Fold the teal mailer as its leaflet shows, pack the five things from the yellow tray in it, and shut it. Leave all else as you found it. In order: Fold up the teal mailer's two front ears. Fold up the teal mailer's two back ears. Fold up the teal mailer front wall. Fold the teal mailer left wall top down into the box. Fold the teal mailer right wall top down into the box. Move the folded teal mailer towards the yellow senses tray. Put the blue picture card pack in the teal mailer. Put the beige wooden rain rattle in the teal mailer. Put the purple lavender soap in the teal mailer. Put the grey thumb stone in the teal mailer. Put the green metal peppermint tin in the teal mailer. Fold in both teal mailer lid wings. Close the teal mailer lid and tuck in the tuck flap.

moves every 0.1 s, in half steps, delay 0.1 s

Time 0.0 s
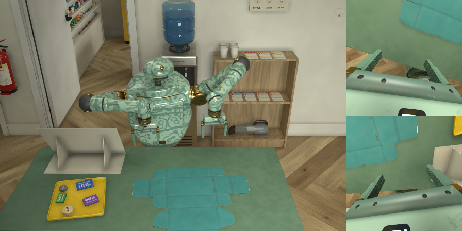C529 R454763641501600500400501492110e383709656 L544767662501600500400500492110e586687716

hold
R499494502 L499494502e496492502
R501484503e501486506 L499484502e487474506
R500470504e503472511 L501472503498500499500e479454511
R500458504498500499500e502458515 L500460504e478442512
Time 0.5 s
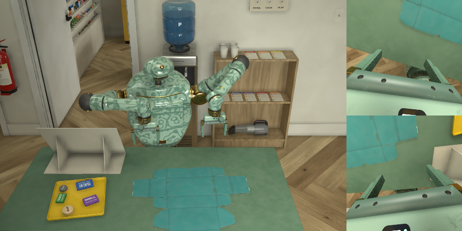C529 R454759642501600500400501492110e384706657 L544764662501600499400501492110e583682717

R498450503e503450518 L500448504e478438512
R499444502e504448519 L501444503e480438513
R500450500e505452518 L500450500e485446509
R500456500e505456515 L500456500e489452507
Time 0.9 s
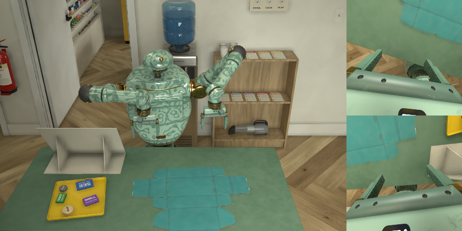C529 R454750642501600499400501492110e384698660 L544755663501600499400501492110e580673719

R500462500e505458515 L500460500e491454504
R499460502e505456515 L499458502e490452505
R501458503499500502500e505456515 L499458502e491454506
R499458502e506458513 L500460500e492458505
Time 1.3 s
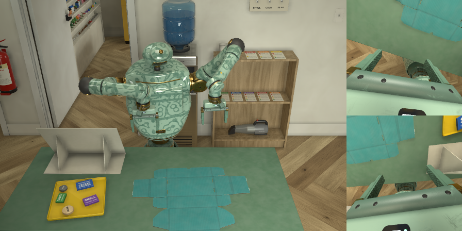C529 R454740642501600499400501492110e385686664 L544745663501600499400501492110e577660720

R500462500e504460512 L500462500e493460503
R500462500e503460511 L500462500e493458503
R499460502e503460511 L500460500e493456503
R499458502e503456514 L500458500e493456503
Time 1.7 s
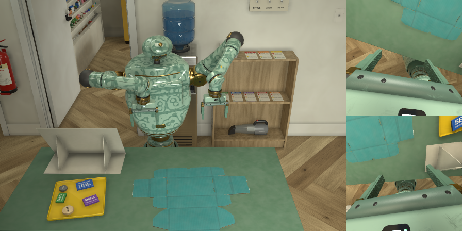C529 R454732642501600499400500492110e386678666 L544737663501600499400501492110e575652721

R500460500e504458512 L500458500e493458503
R500460500e504458512 L500460500e493458503
R501460498e505458510 L500460500e494458501
R500464500e504460509 L500466500e495458497
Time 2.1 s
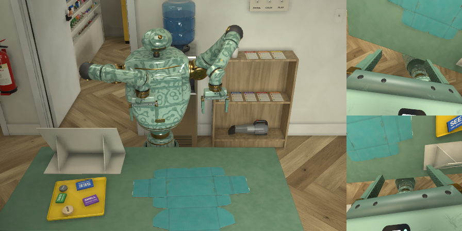C529 R454724642500600499400500492110e387669669 L544729662501600499400501492110e574643721

R500476500e503468507 L500476500e496464495
R498490499501500498500e501484503 Le496482495
hold
hold
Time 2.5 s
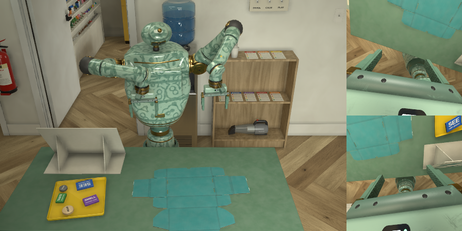C529 R454721642501600500400501492110e388665670 L544726663501600499400501492110e573638720

hold
R501496503
L499496502
B501504499
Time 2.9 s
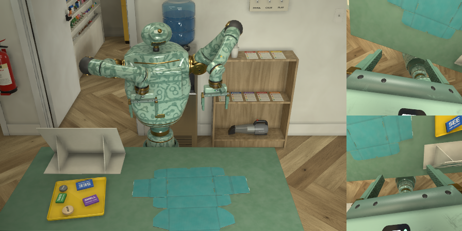C529 R454721641501600500400501492110e387665670 L544726662501600499400501492110e573639720

B503512497
B506523495
B508533493
B511543491
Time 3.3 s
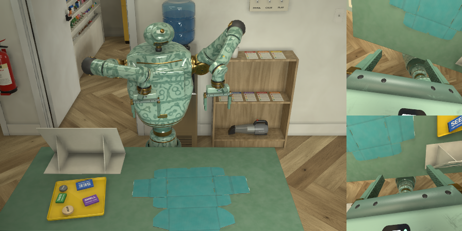C529 R461721640501600500400501493110e395665669 L551725660501600499400501493110e581638717

B513551489
B515557487
B516562486
B517565486
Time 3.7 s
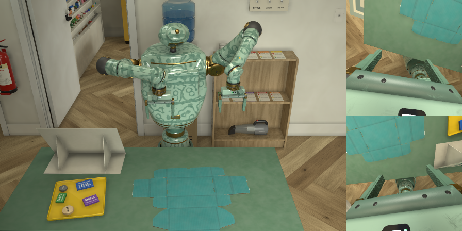C529 R480721636501600500400501497110e415665667 L571725653501600499400501497110e603638709

B517567486
B517566486
B517564486
B516560487
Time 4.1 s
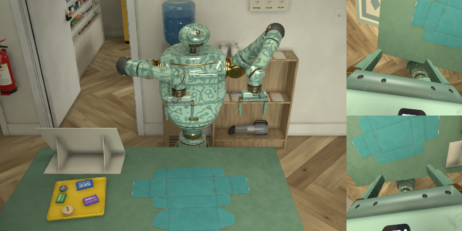C529 R501721631501600500400501500110e433665665 L592726644501600499400501500110e622638701

B514555488
B512547490
L496498502500500500500 B510539491
B507529493
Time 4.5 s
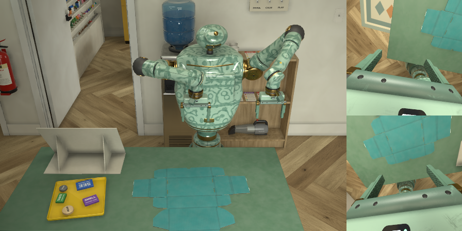C529 R519721626501600500400501503110e454665662 L611726636500600499400500504110e644638691

R494500501500500500500 B505520495
R496498502
hold
L496496502
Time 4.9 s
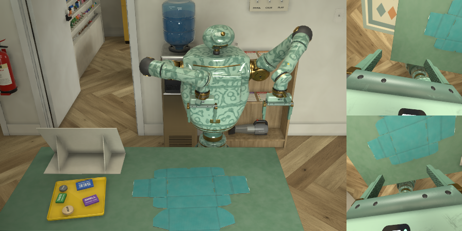C529 R524721624501600500400501505110e461665661 L616726633500600499400500505110e652639687

hold
hold
hold
hold
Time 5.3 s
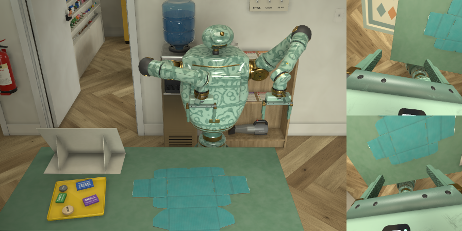C529 R524721624501600500400501505110e461665661 L616726633500600499400500505110e652639687

hold
hold
R503500502501502498500
R508504505504506493500
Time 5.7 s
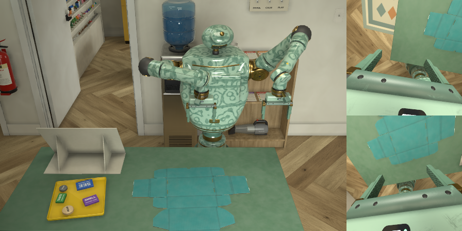C529 R524721624501600500400501505110e461665661 L616725633500600499400500505110e652639687

R512506510507512488500e493506500
R519508514509516482500e492504502
R526508519511522479500e486508503
R534508521517528473500e483516501
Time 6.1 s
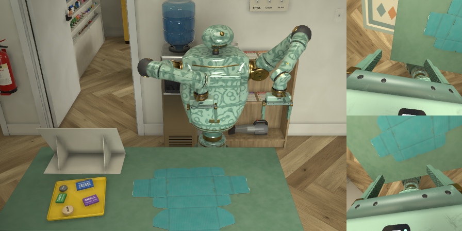C529 R527722626511599505402510514110e460666661 L616726633500600499400501505110e652639687

R538506522522536469500e481520500
R544502523528542466500e476518504
R549494524533548462500e476520504
R554484520541556457500e470524507
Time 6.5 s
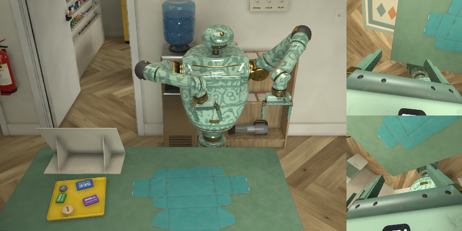C529 R537723631539591516416527547110e455670661 L616725633500600499400500505110e652638687

R555476513549564455500e467530508
R553466502558570456500e466532509
R547458489568576455500e465534511
R540450473576582453500e465536511
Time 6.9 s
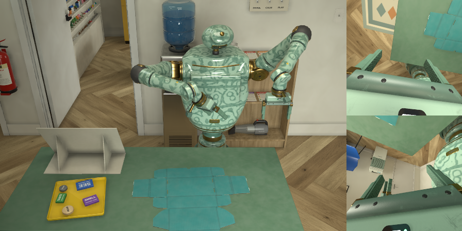C529 R548716632573565520459518589110e449676663 L616725633500600499400500505110e652639687

R526446455586586453500e463536514
R509450437595588451500e463534517
R488460417604590452500e461538521
R466472403609588450500e463538522
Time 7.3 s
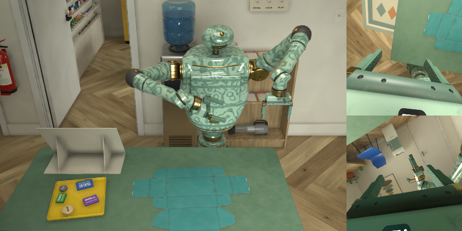C529 R551707622595532502509467594110e444681665 L616726633500600499400500505110e652639687

R444494397616588447500e465540523
R423522393620590448500
R404548397623590447500
R389576414621588446500
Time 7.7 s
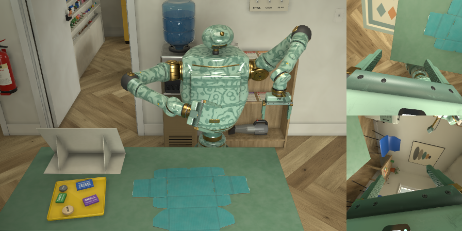C529 R536709598588514454521403510110e435689671 L616725633500600499400500505110e652639687

R379602436619588445500
R373622461617588448500
R373636489615588452500
R374638516606588458500
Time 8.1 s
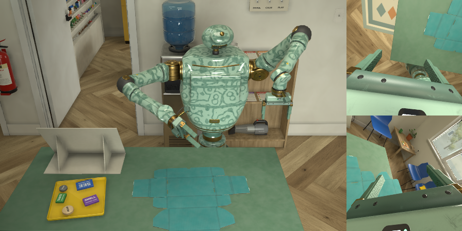C529 R510733589559538429467431435110e429695677 L616725633500600499400500505110e652639687

R377630538596588471500
R383612554585582480500e480510528
R395594569578574488500e485508524
R408580579571566492500
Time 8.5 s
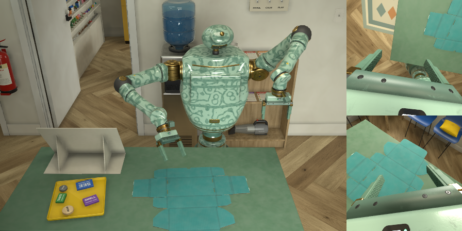C529 R489755596532570436425479438110e425697682 L616725633500600499400500505110e652639687

R420564587564558495500
R432554590558552498500
R446540586552546500500e489502517
R456530581546540503500e492504514
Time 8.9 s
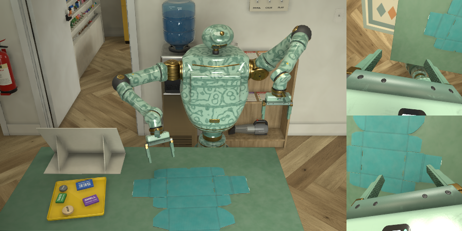C529 R473769616514593466404505473110e422697688 L616725633500600499400500505110e652638687

R466520573538532503500e493500512
R473512561531526503500e497500508
R480508551527520503500
R487506536521514501500
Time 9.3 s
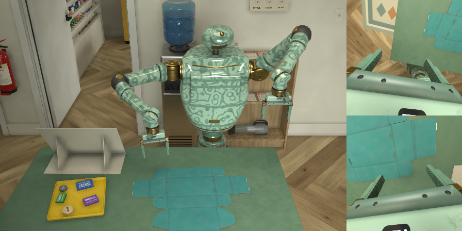C529 R467772628508599485401507493110e420698690 L616725633500600499400500505110e652639687

R490504524513508501500
R495500511506504501500
hold
hold
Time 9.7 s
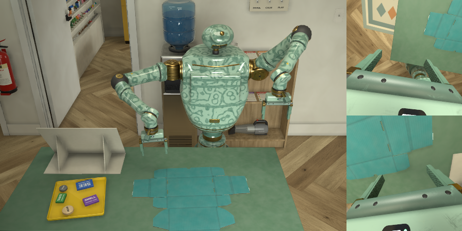C529 R466773632507600493400507499110e420698691 L616725633500600499400501505110e652638687

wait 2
L503498499
L507498500497498501500
L515496498494496501500
L525496497493492503500
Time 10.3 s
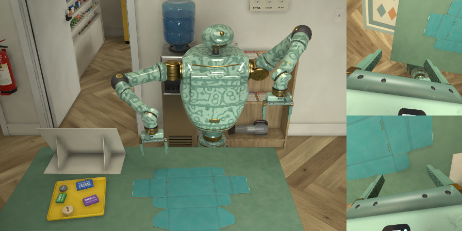C529 R466773632507600493400507499110e420698691 L617725633500600498400500504110e652638688

L534494495493490503500
L541494495491488504500
L548494495488486504500e529508540
L554496496485486505500e532512546
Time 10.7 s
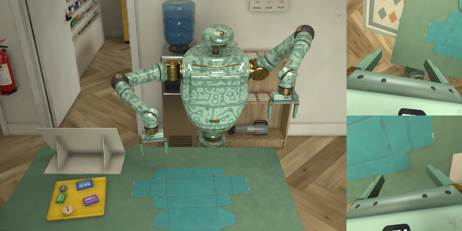C529 R466773632507600493400507499110e420698691 L624724632498600492400498496110e657640692

L556498497483484508500e539518551
L557500500482484510500
L556506502484484511500
L552512504483484513500
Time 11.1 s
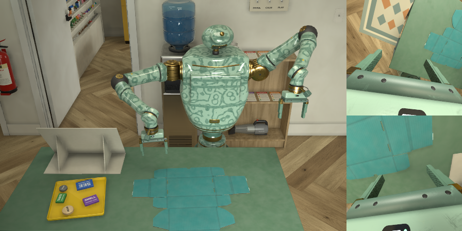C529 R466773632507600493400507499110e420698691 L636724631493598480401490486110e665643703

L546518503480484516500
L536526503481486519500
L520534503482490522500e548566544
L504538498481492523500e548578537
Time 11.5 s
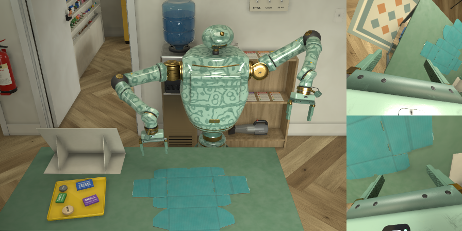C529 R466773632507600493400507499110e420698691 L644730632482592464406473478110e678657716

L483542489479492529500e544586528
L463540477476488539500e535586515
L445532463473482547500e528580504
L441520458473478551500e519566493
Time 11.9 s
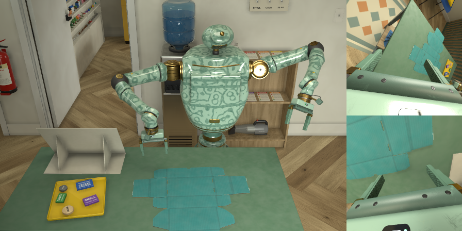C529 R466773632507600493400507499110e420698691 L639738628465579450417450478110e685671720

L440508460474478557500e514558490
L441498466476478561500e513554491
L442490473478480564500e510554485
L439482481479484567500e507550481
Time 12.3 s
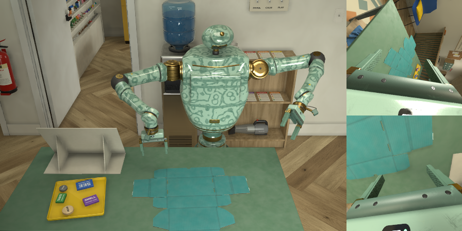C529 R466773632507600493400507499110e420698691 L627739620448551432448417479110e688684718

L440474491480488570500e504552479
L441466501481492571500e503552476
L440458512484498575500e499550471
L446456523486502579500
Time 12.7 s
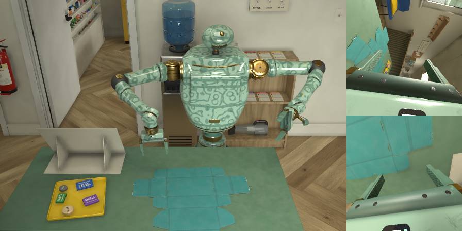C529 R466773632507600493400507499110e420698691 L614734619437512423496401489110e689695713

L451454533490506581500
L447456540496514582500e489554458
L412476532506526563500e478554430
L373508510513538520500e471546411
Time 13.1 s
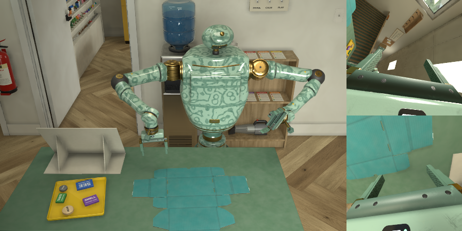C529 R466772632507600493400507499110e420698691 L599725626436470429552415489110e686708703

L361542496518542478500e467530413
L377556493516540456500e470510424
L394556504514538447500e469494429
L410556512511538445500e469484433
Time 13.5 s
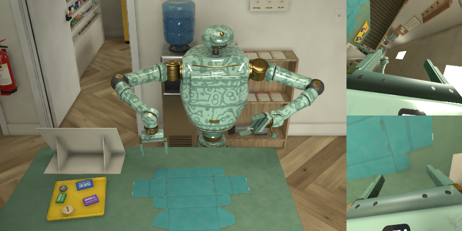C529 R466773632507600493400507499110e420698691 L575733625416489446531410470110e681712689

L423556518510538443500e468476435
L437556522508536441500e465472436
L454552528506534442500e463466442
L472548530503534443500
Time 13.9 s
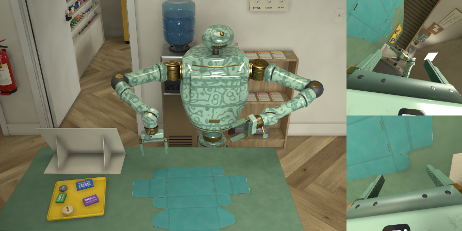C529 R466773632507600493400507499110e420698691 L560744629409527470485409462110e674708675

L489544526503532443500
L501538524502532444500
L513532520499528445500
L524526518497526444500
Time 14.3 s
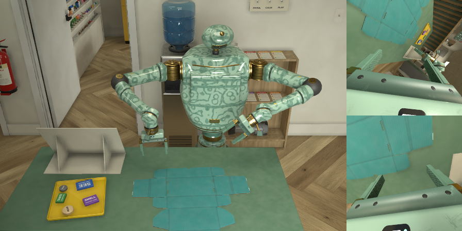C529 R466773632507600493400507499110e420698691 L558753634422562490443424470110e667700665

L533518511495524447500e463440469
L539512506496522450500
L544506502495520452500
L545498500495518455500
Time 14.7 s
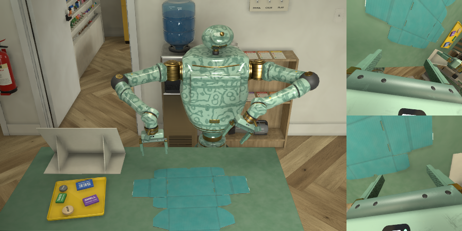C529 R466773632507600493400507499110e420698691 L565756636449586498415449483110e660689659

L544494497495516459500
L543490496495512464500
L541488495495510466500
L535488493495510471500
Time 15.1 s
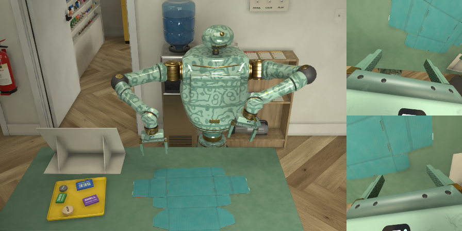C529 R466773632507600493400507499110e420698691 L575754635478597498403478495110e653677657

L530488493495508473500e482476496
L527488495497506479500
L521488497498506485500
L515490498497504489500
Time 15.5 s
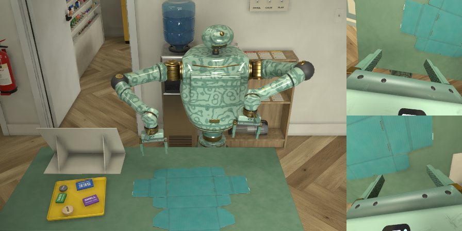C529 R466773632507600493400507499110e420698691 L581752634492600497400492500110e650673656

L508494498498502492500
hold
hold
hold
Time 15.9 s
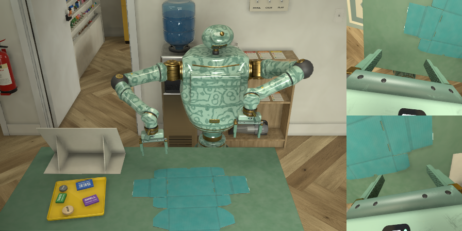C529 R466773632507600493400507499110e420698691 L582751633497600496400497501110e649671656

R499542502500500500460 L476532501499500502485
R497588501500500500460 L451566500499498502469
R497614501500500500460 L436586500499498502500
R497610501498500499468 L434586499498498503484
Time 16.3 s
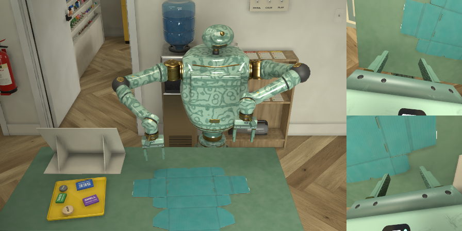C529 R465787632507600494400507499068e422704688 L574762633496600495400496501079e641677650

R502596504 L438584501
R502580504 L438584501498498503487
R502558501 L439584499498498503500
R502538501 L443588500498498503495
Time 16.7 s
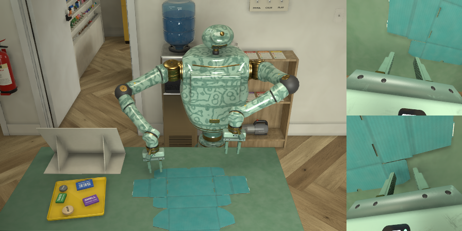C529 R466804632507600493400507499045e425712685 L561780632495600494400495499050e627689643

R501516503 L458592502498498503500
R501506503 L472596504
L486588500
L493572500
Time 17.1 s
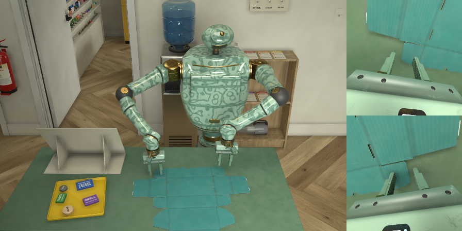C529 R466806632507600493400506499045e425712685 L555797633494600494400494499045e619700642

L497550501
L499534502
L500516500
hold
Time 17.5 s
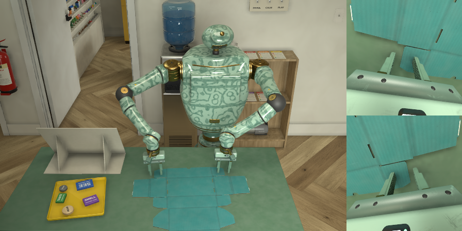C529 R466806632506600492400506499045e426712685 L555806633494600493400493499045e617709643

hold
R508504503 L491504499499500502500
R515504502 L481502500
R522502502 L472502499
R523500500e508496486 L472500499
